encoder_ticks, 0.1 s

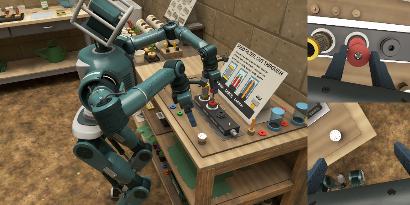R joints 140 66 -120 126 -82 81 56, 405 -267 238, 34 0 -94, 1 -100 0, 110. L joints 107 14 -103 78 -85 82 77, 546 41 168, 21 5 -98, 23 -97 0, 36. Torso joints 335. Base. Camera 306 -1074 834, -5 83 -55, 100 3 -4
3637,2794,684,3483,1118,2971,2689,110,3260,2206,873,2941,1083,2978,2922,36,335,0,0,2048

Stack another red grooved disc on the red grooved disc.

3637,2794,684,3483,1118,2971,2689,110,3249,2207,866,2946,1071,2964,2928,29,335,0,0,2048
